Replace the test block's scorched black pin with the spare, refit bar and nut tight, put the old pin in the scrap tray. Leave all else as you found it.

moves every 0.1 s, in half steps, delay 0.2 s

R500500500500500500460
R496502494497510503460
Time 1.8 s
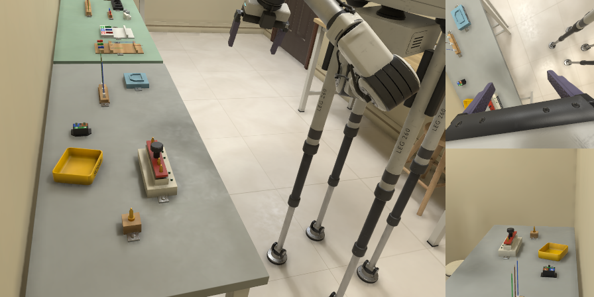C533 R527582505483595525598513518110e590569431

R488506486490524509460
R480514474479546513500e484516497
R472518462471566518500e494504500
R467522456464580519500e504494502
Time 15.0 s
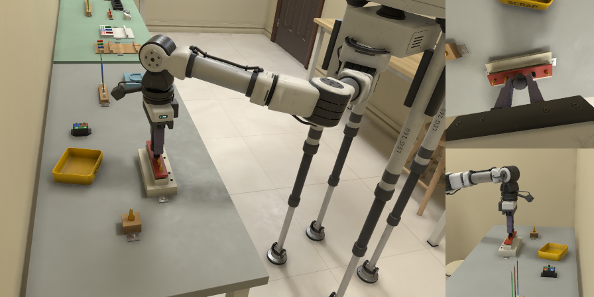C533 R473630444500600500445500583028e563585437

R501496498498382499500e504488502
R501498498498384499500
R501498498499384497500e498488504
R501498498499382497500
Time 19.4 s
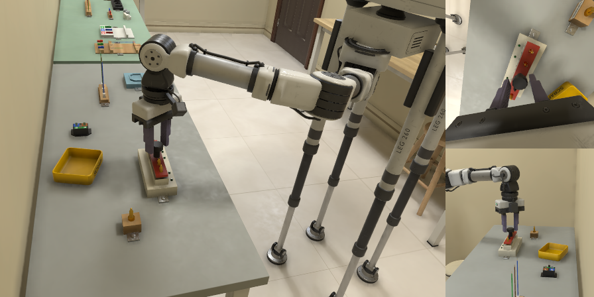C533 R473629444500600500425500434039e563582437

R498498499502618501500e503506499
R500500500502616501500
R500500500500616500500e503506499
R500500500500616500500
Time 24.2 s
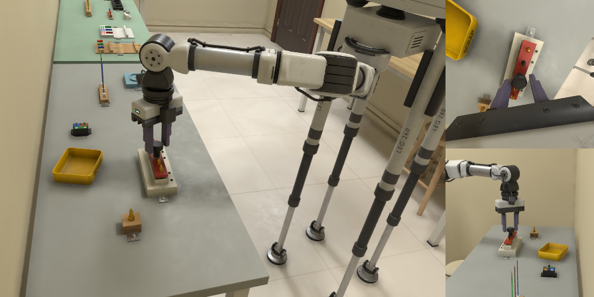C533 R473629444500600500580500560039e564572440

R500500500500616500500e500514496
R500500500502618501500
R500500500502618501500e497514497
R498502499500616500500
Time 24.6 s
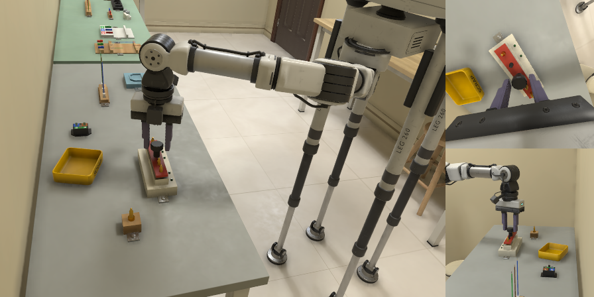C533 R473629444500600500597500477039e564576439

R500500500500616500500e498508499
R500500500502616501500
R500498500502616501500
R500500500500616500500e501508498
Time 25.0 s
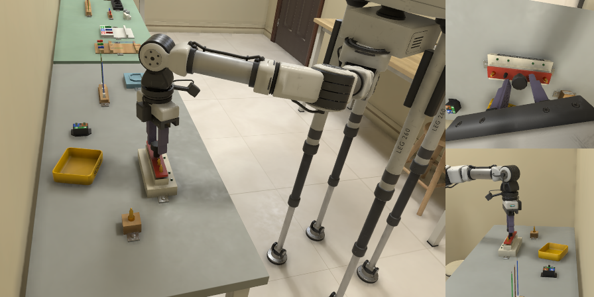C533 R473629444500600500544500410039e564578438

R500500500500618500500
R500500500500618500500e501510498
R500502500502616501500
R500500500502616501500e501508498
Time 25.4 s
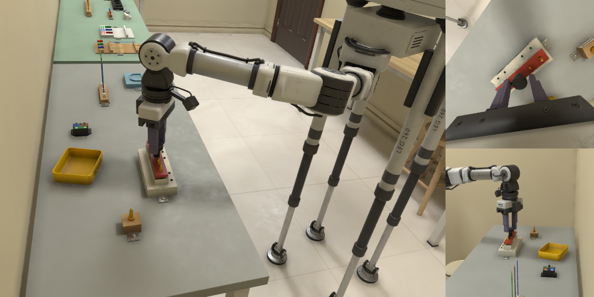C533 R473629444500600500459500409039e563581438

R500500500500616500500
R500498500500616500500e496506500
R500500500502618501500
R500500500502618501500e501506498
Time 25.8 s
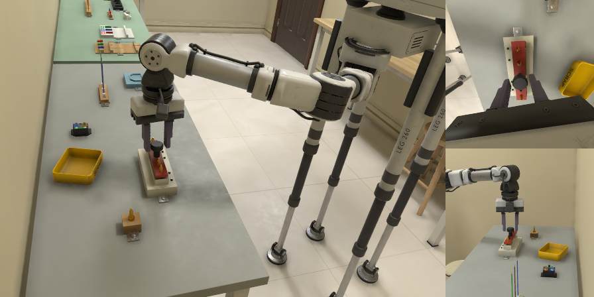C533 R473629444500600500401500483039e563583437

R500500500500616500500
R500500500500616500500e500504500
R500502500502616501461
R500500500502616501500e501508498
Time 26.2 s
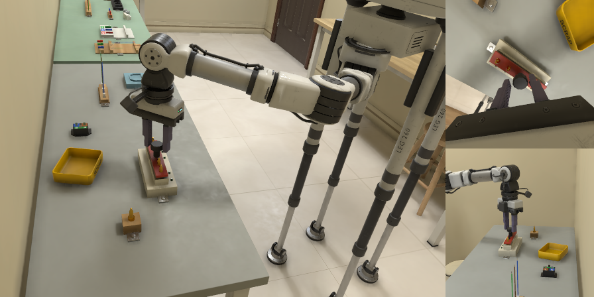C533 R473629444500600500417500556039e563585437

R500500500502610501500
R500498500500568500500
R498500499500524500500e499494502
hold
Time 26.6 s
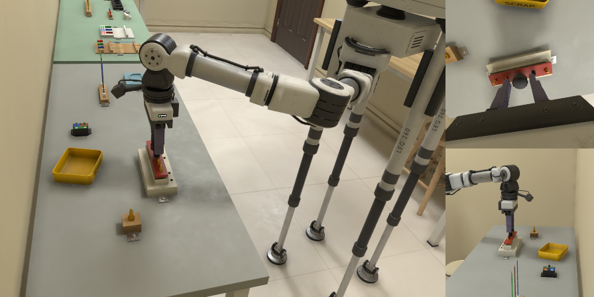C533 R473629444500600500486500599029e563587437

hold
hold
hold
hold
R498500499500450500500
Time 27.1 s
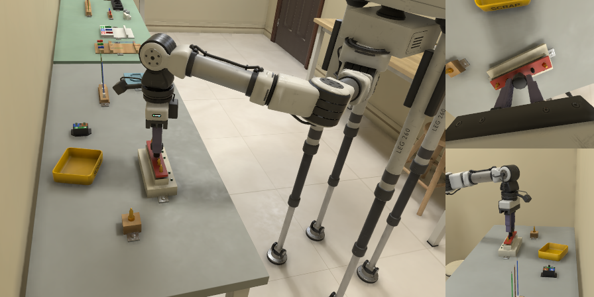C533 R473629444500600500488500599028e563586437

R500500500498402499500e502496501
R500500500498384499500
R499500497498382499500e499490502
R501500498498382499500
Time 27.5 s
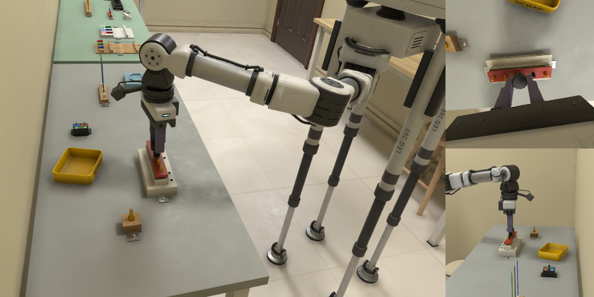C533 R473629444500600501436499577028e563585437

R501500498498382499500e502488501
R501500498497384497500
R501500498497384497500e496488505
R501500498499382497500
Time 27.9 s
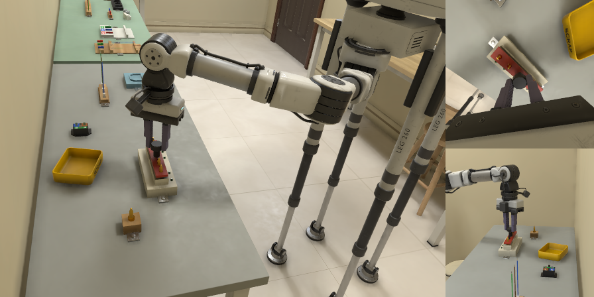C533 R473629444499600500401499490028e563584437

R501500498499382497500e498488504
R503500499499384497500
R503500499499384497500e498488504
R503500499499382497500
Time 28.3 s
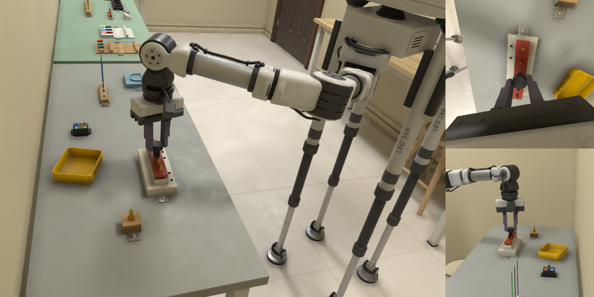C533 R473629444499600500436499424028e564582437

R503500499499382497500e498488504
R503500499501384498500
R503502499501384498500e501488503
R503502499499382497500
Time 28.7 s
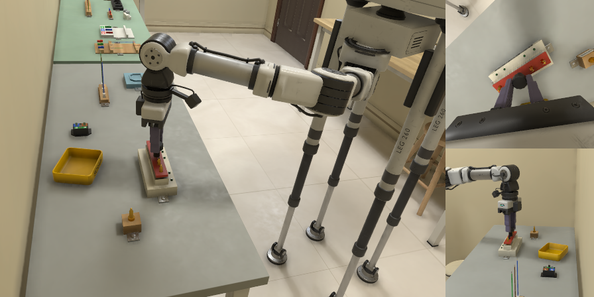C533 R473629444499600500528500404028e564579438

R502502501501382498500e500484504
R504502502501382498500
R502502501499384497500e502484505
R502502501501384498500
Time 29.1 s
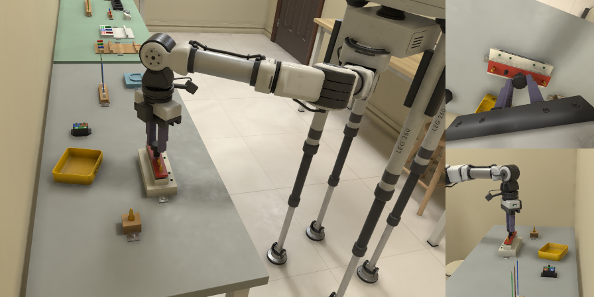C533 R473629444499600500592501461028e564576438

R502502501501382498500e500482506
R502502501499382497500
R502502501499384497500e501482507
R502502501501384498500
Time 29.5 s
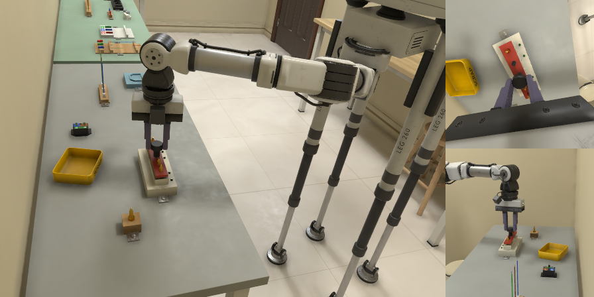C533 R473628444499600500589501546028e564573440

R502502501501392498511e500484506
R502502501501432498500
R502502501501474498500
hold
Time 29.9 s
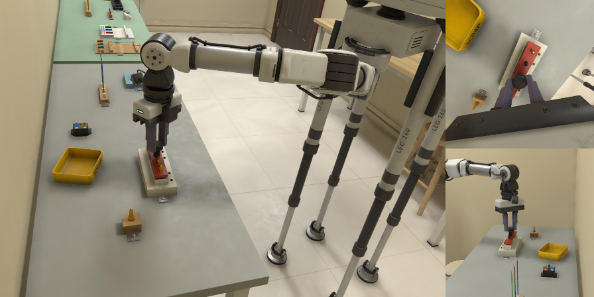C533 R473628444499600500547501588028e565569441

hold
hold
R498500499500510500500
R498500499500550500500
R500500500500592500500e497512497
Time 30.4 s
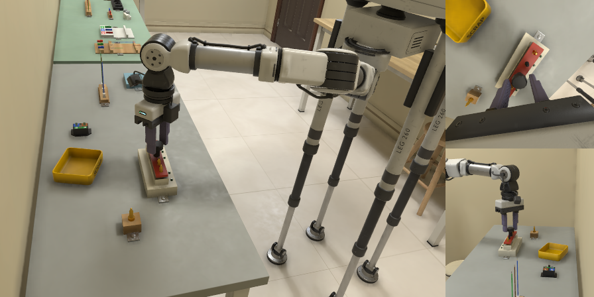C533 R473629444500600500547500588039e565570441

R500500500500612500500
R500498500502616501500e498516495
R500500500502616501500
R500500500500616500500e500514496
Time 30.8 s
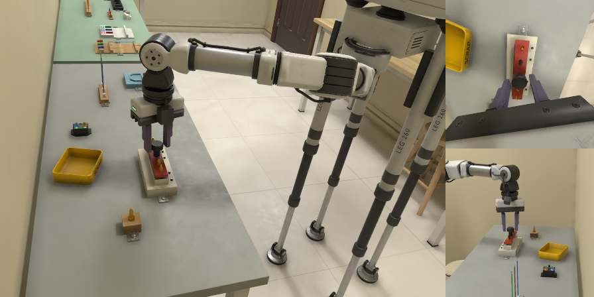C533 R473629444500600500591500541039e564573440

R500500500500618500500
R500500500500618500500e497514497
R500500500502616501500
R500500500502616501500e499510497
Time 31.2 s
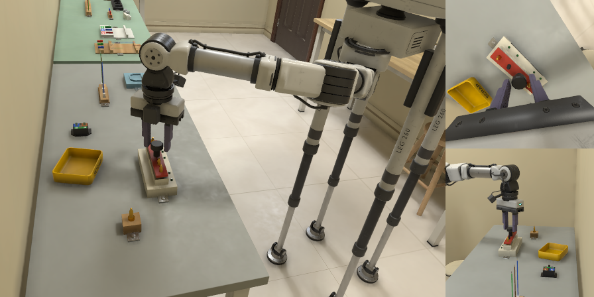C533 R473629444500600500585500447039e564577439

R500500500500616500500
R500500500500616500500e496512498
R500500500500618500500
R500500500500618500500e498508499
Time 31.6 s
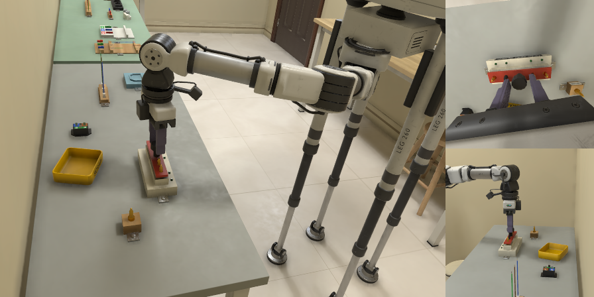C533 R473629444500600500514500401039e564579438

R500500500502616501500
R498498499502616501500e498506499
R500500500500616500500
R499500502500616500500e500506500
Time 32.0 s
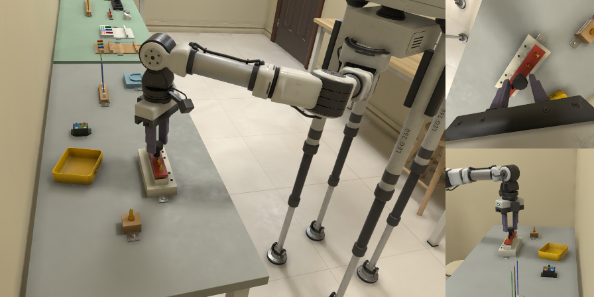C533 R473628444500600500433500426039e563582438

R500502500500618500500
R500500500500618500500e498508499
R500500500502616501500
R500500500502616501500e501506498
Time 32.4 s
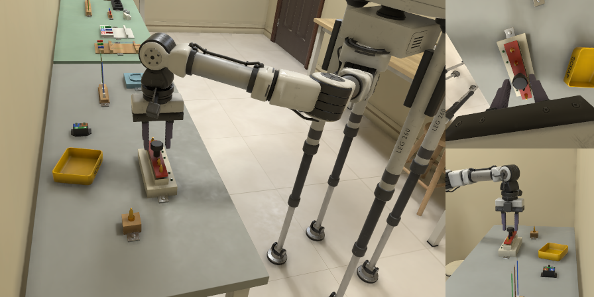C533 R473629444500600500400500494039e563584437

R500500500500616500500
R500500500500616500461e500504500
R500500500502618501500
R500500500502610501500e498504499
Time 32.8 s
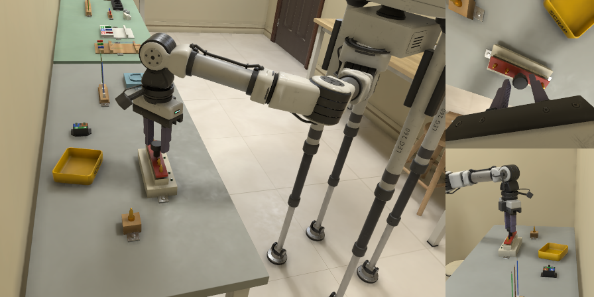C533 R473629444500600500431500572039e563585437

R500500500500568500500
R500498500500524500500
hold
hold
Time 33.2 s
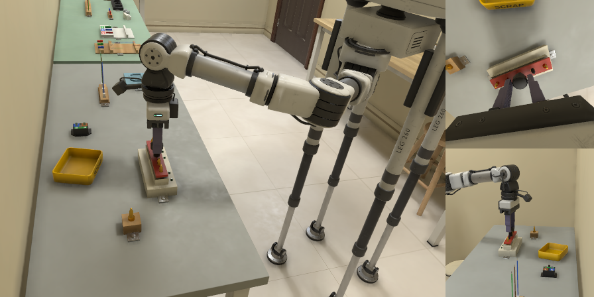C533 R473629444500600500487500599029e563586437

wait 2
R500498500500454500500
R500498500500410500500e497494501
R500498500498394499500
R500498500498392499500e499492502
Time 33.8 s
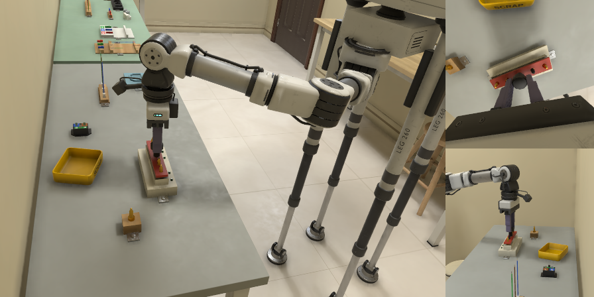C533 R473629444500600500465500594028e563586437

R501496498498392499500
R501496498498392499500e499490502
R501496498498392499500e501484503
R501496498498392499500
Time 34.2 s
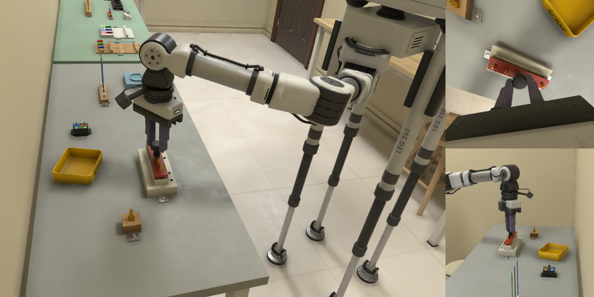C533 R473629444500600500408500540028e563584437

R501496498499392497500e498488504
R501496498499392497500
R501496498499392497500e498488504
R503494499499392497500
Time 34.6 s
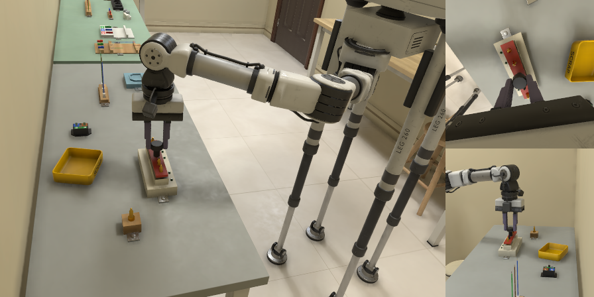C533 R473629444499600500408499461028e564582437

R503494499499392497500e498486504
R503494499499392497500
R503494499499392497500e498484506
R503494499499392497500
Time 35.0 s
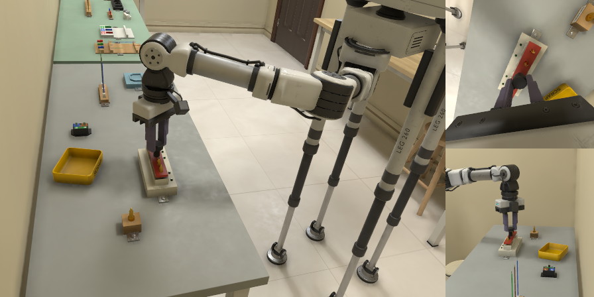C533 R473628444499600500464500407028e564581438

R503494499499390497500e502484505
R502498501501392498500
R502500501501392498500e503486503
R502500501499392497500
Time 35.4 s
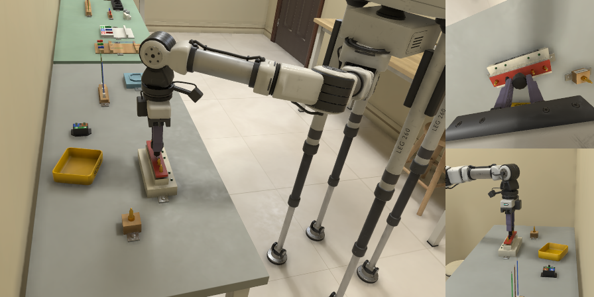C533 R473628444500600500544500410028e564578438

R502498501498392499500
R502498501498400499500e503486503
R503500499501438498500
R502500501501478498500
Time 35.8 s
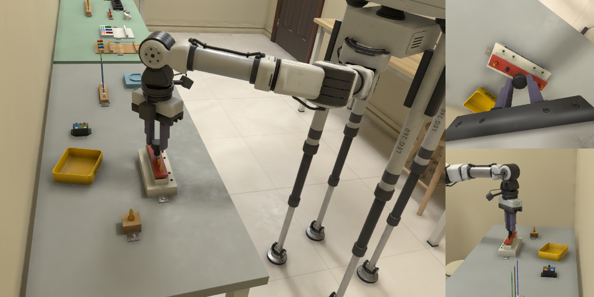C533 R473627444499600500595500469028e564575439

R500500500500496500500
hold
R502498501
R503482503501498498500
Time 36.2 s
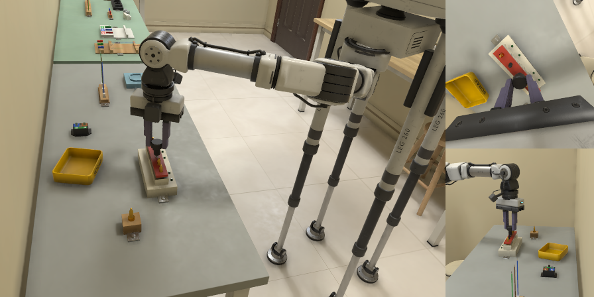C533 R473627444500600500599500487028e564574439

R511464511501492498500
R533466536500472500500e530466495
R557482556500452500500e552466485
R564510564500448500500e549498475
